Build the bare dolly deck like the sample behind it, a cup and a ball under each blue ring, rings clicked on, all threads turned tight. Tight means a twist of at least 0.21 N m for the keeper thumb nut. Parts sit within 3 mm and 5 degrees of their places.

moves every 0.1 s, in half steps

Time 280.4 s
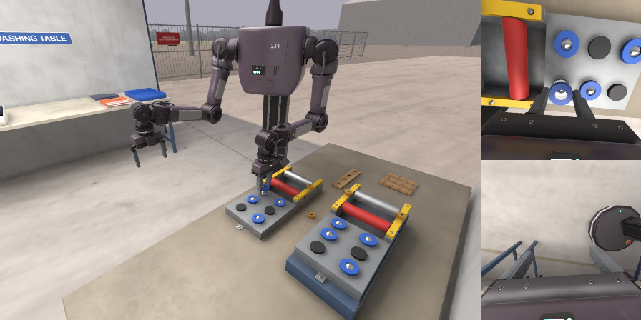C528 R404616464500600500570500572110e464582529 L525638444500600500428500431046e591586506

L502508501
L500520500
L500526500
L502526501
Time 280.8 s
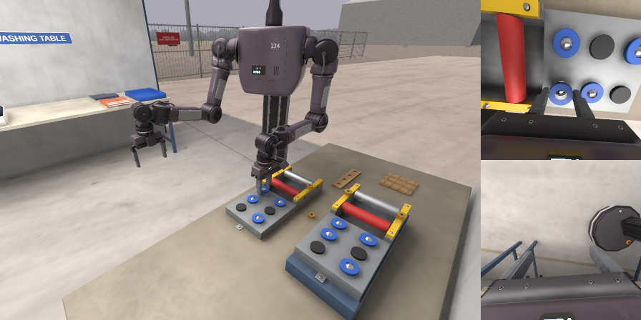C528 R404616464500600500570500572110e464582529 L525641443500600500428500431046e591586506

L502520501
L504512501
hold
hold
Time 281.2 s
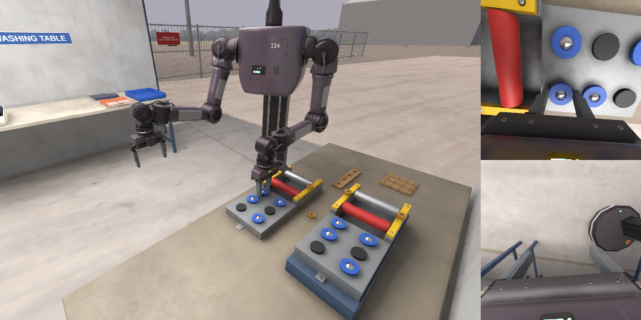C528 R404616464500600500570500572110e464582529 L525644443500600500428500431046e591586506

L502506501
L502510501
L504514501
L504516501
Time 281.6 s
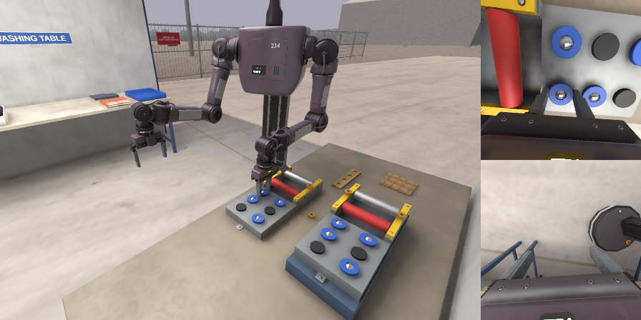C528 R404616464500600500570500572110e464582529 L525644443500600500428500431046e590586506

L504518501
L504520501
hold
hold
hold
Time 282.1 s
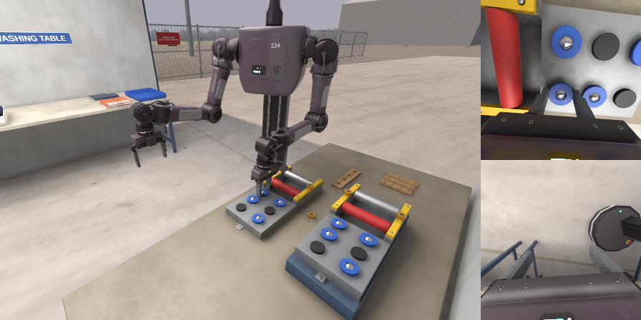C528 R404616464500600500570500572110e464582529 L525644443500600500428500431046e590586505

L503522503
hold
L504522501
L502522501
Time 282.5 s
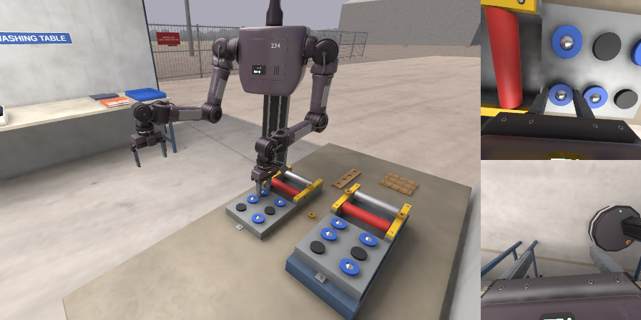C528 R404616464500600500570500572110e464582529 L525645443500600500428500431047e590586505

hold
hold
hold
L504506501
L504494501500502500510
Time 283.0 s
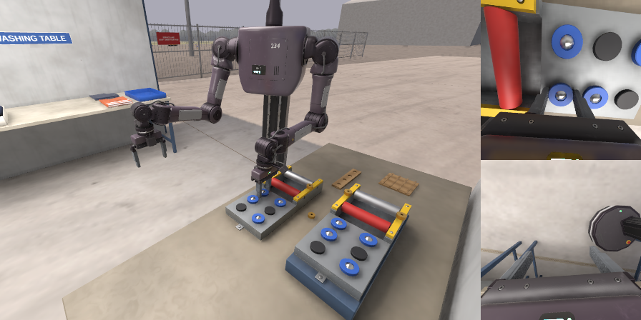C528 R404616464500600500570500572110e464582529 L525645443500600500428500431046e590586505

L502492501
L501492503
hold
L503494503499500502500
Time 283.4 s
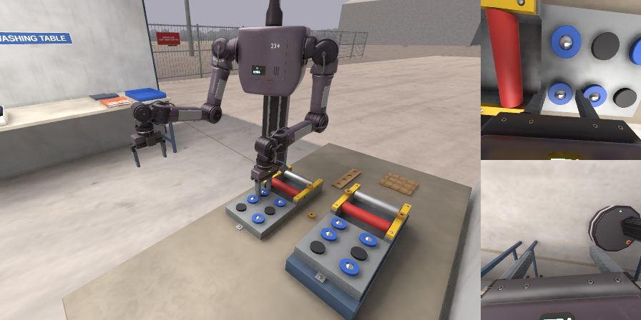C528 R404616464500600500570500572110e464582529 L525644443500600500427500431056e591586506

hold
L502498501
L503484499
L505468498500500500486
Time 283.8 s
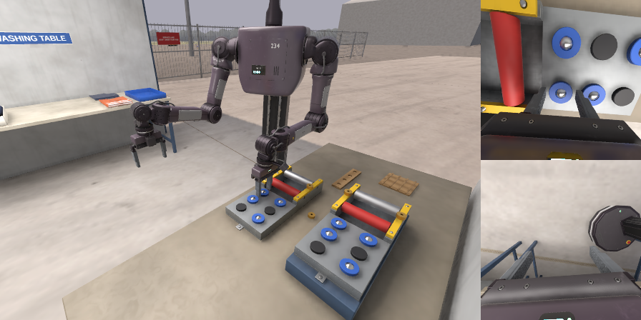C528 R404616464500600500570500572110e464582529 L525642443500600500427500431056e591586506

L516462491
L532466485
L557478471
L578492456
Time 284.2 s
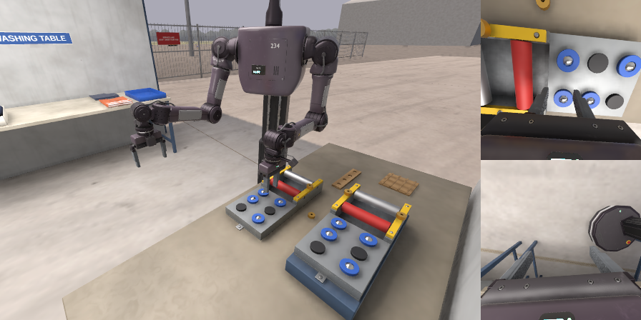C528 R404616464500600500570500572110e464582529 L534636438500600500427500431042e591586508

L592498446
L598500442
L600500443
L594504447
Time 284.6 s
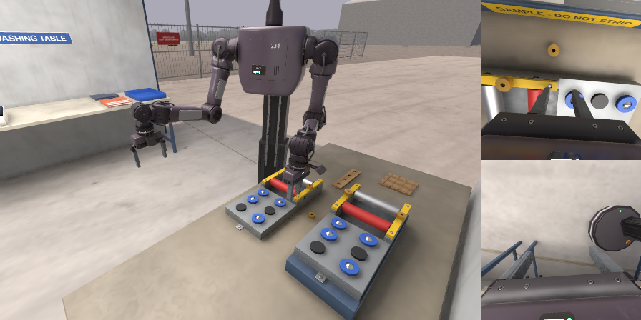C528 R404616464500600500570500572110e464582529 L552636427500600500427500431042e589586510

L581516453
L565532461
L550540472
L536540480
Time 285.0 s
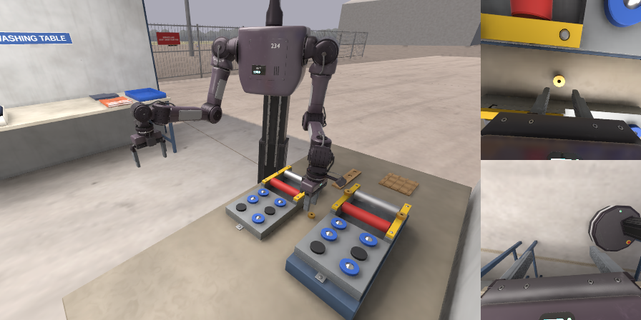C528 R404616464500600500570500572110e464582529 L568643418500600500427500431042e587586507

L521532491
L510520497
L502508501
hold
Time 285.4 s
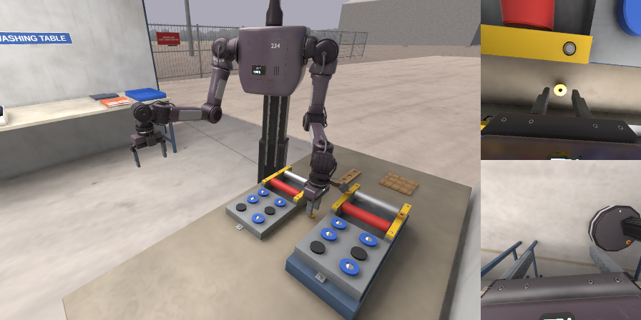C528 R404616464500600500570500572110e464582529 L570647417500600500427500431042e588586506

hold
hold
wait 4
L501506503
L502514505
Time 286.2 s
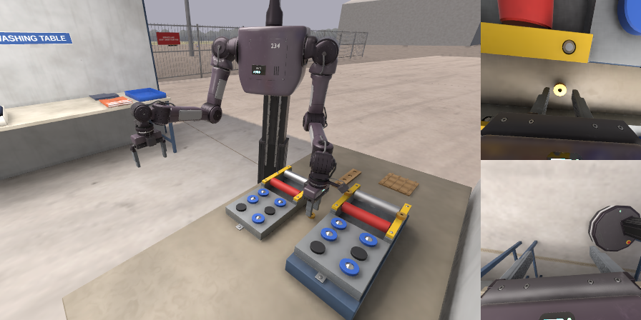C528 R404616464500600500570500572110e464582529 L569648417500600500427500431042e588586506

L502524505
L501528503
L502522501
L502514501
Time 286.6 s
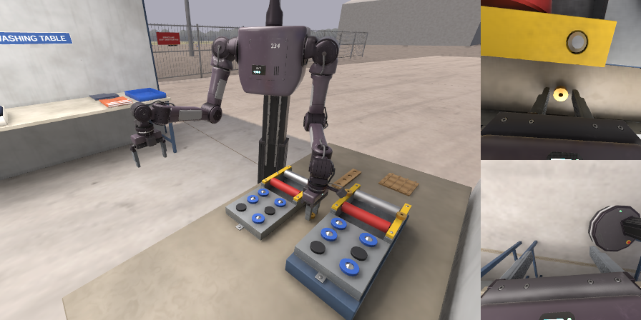C528 R404616464500600500570500572110e464582529 L570653417500600500427500431042e589586505

hold
hold
L502498501500500500473
hold
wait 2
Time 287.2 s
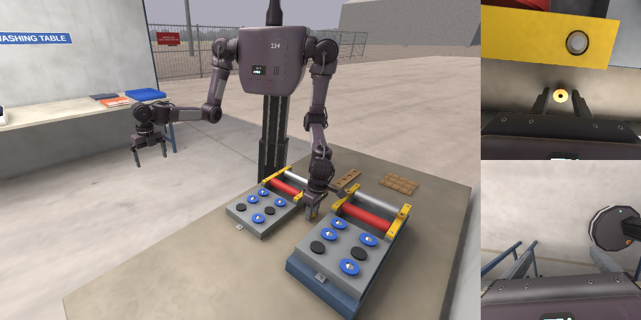C528 R404616464500600500570500572110e464582529 L570654417500600500427500431042e589586505

hold
hold
hold
hold
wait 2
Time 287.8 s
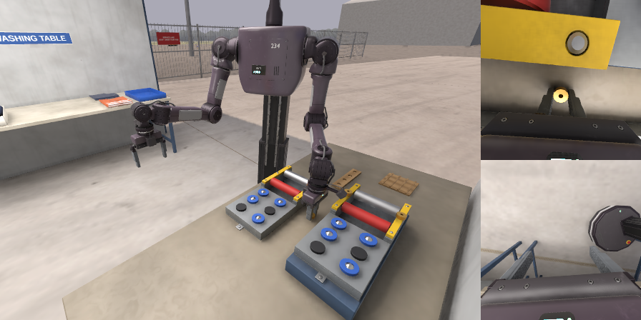C528 R404616464500600500570500572110e464582529 L570654417500600500427500431026e589586505

L501484503499494502500
L501464503499484502500
L501438503500472500500
L501420503501466498500
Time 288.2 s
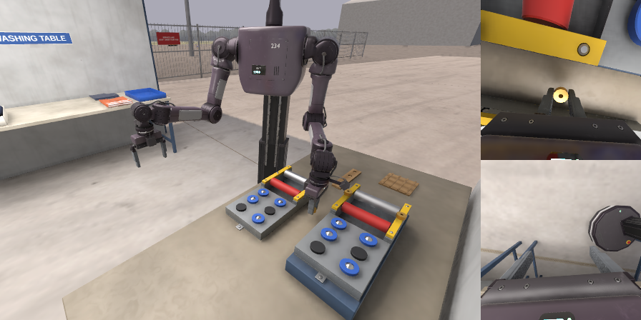C528 R404616464500600500570500572110e464582529 L570644417500600500439500421026e588586506

L501416503500466500500
L502424501500470500500e490500492
L500446500502480501500e489500489
L502466501502490501500e496500490
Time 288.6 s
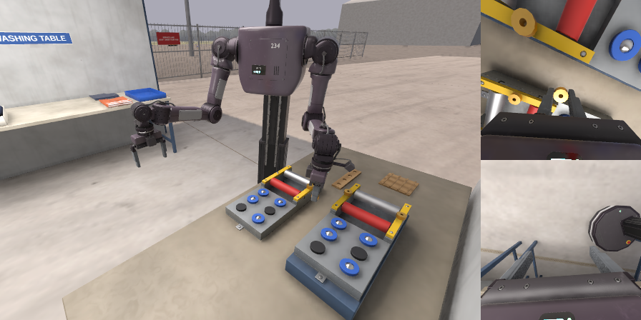C528 R404616464500600500570500572110e464582529 L570630417500600500455500411026e587586506

L501484503500496500500e500500494
hold
hold
hold
B498499500
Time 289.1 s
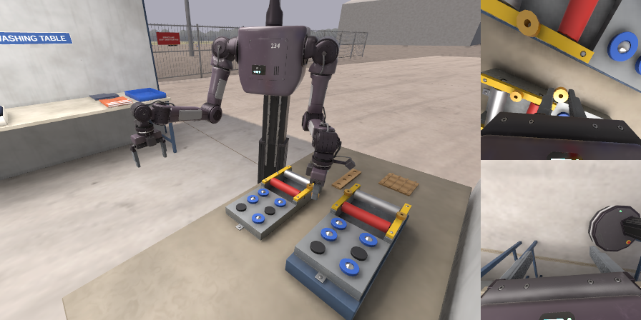C528 R404616464500600500570500572110e464582529 L570629417500600500455500410026e587586506

B492495500
B484490500
B475485500
B467480500
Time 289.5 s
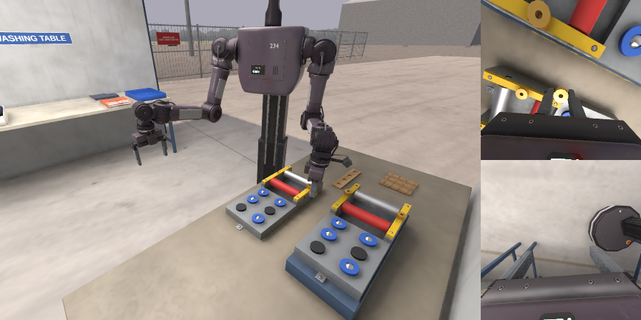C528 R404616468500600501570500572110e463582537 L569629422500600501455500410026e586586514

B460475501
B454471501
B449469500
B446467500
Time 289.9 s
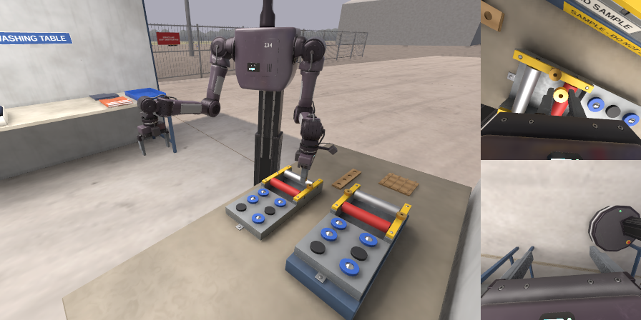C528 R400616494500600500570500572110e459582559 L565629448500600500456500410026e582586536

B444466501
B443465501
B443465500
B445466500
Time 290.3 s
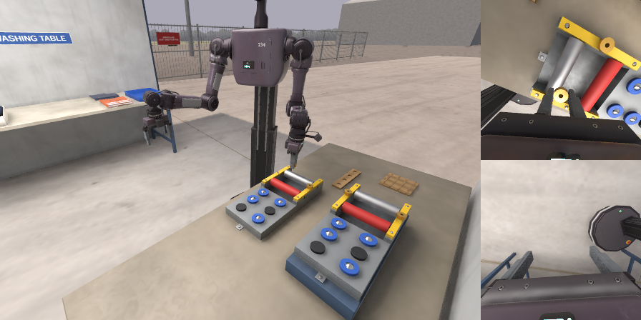C528 R395616523500600500570500572110e454582588 L560629477500600500456500410026e577586565

B448468501
B452470501
B457474500
B463478500
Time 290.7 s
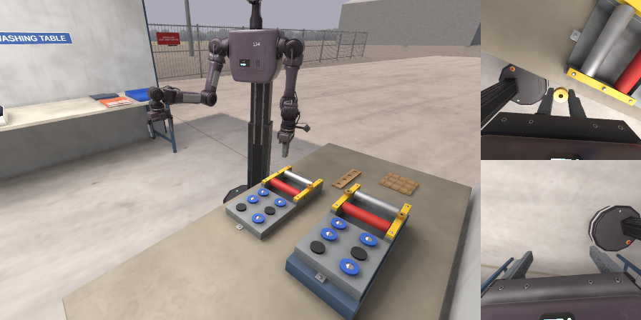C528 R390616548500600500570500572110e450582612 L556629502500600500456500410026e573586590

B471482500
B479487501
B487492500
hold
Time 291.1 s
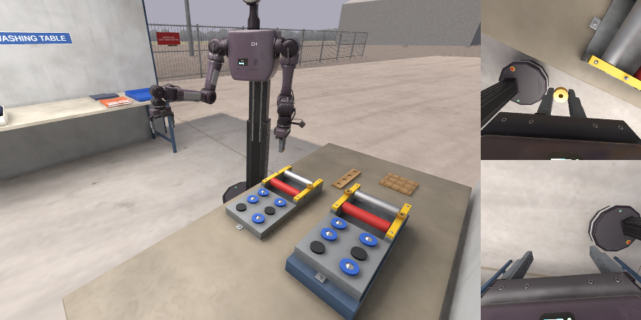C528 R389616559500600500569500572110e448582624 L554629514500600500456500410026e571586601

hold
hold
hold
hold
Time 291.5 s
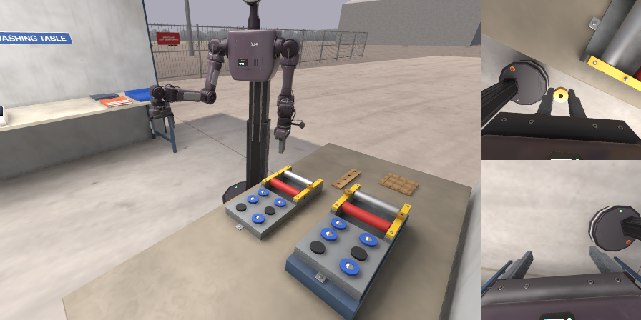C528 R389616558500600500570500572110e448582624 L554629512500600500456500410026e571586601

hold
hold
hold
hold
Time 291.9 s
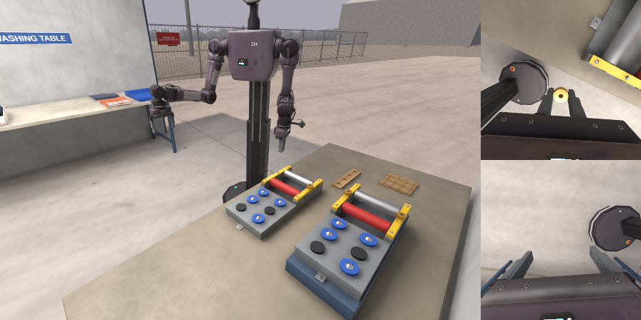C528 R389616559500600500570500572110e448582624 L554629513500600500456500410026e571586602

hold
L499498487
L493498469
L484500438
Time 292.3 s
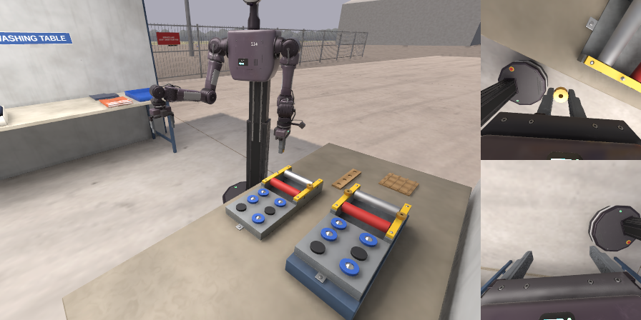C528 R389616559500600500570500572110e448582624 L553629510500600500456500410026e570586598

L474504408
L472508392
L472512392
L476512409
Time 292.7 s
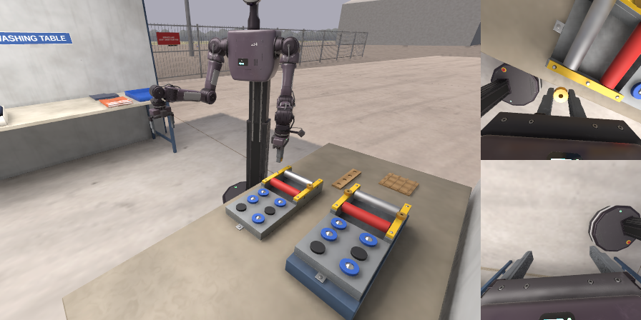C528 R389616558500600500570500572110e448582624 L547631488500600501456501410026e566582576

L481510430
L490506455
L495502474
L497500490
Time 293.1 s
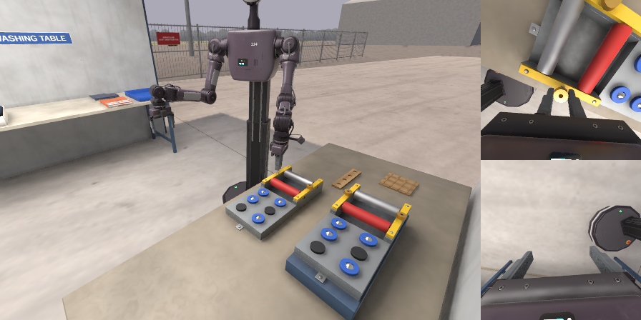C528 R389616559500600500570500572110e448582624 L545633476500600500456500410026e564578565

hold
hold
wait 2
L501508503
L501514503
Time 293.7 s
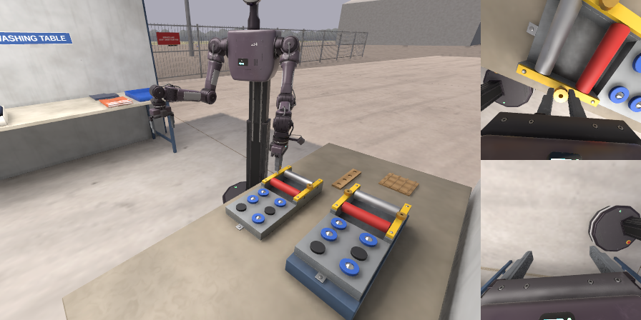C528 R389616559500600500570500572110e448582624 L544634475500600500456500410026e564577564

L502514501
L502510501
L501506503
L501504503
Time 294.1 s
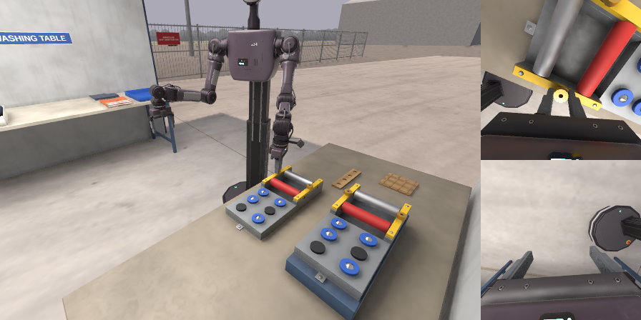C528 R389616559500600500570500572110e448582624 L545637476500600501456500410025e564577564

L500502500
L500504500
hold
hold
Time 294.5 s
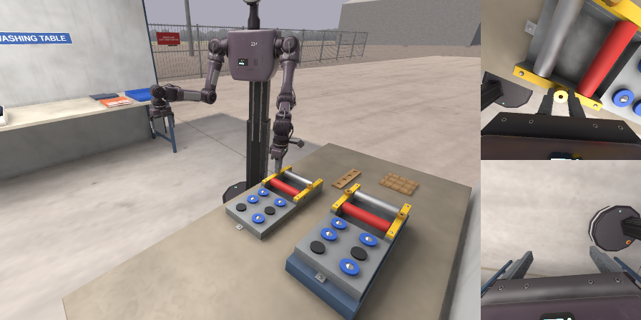C528 R389616559500600500570500572110e448582624 L545637475500600500456500410025e564577564

L502504501500546500500
L502504501500592500500
L501504503498610499500
L501504503498610499500
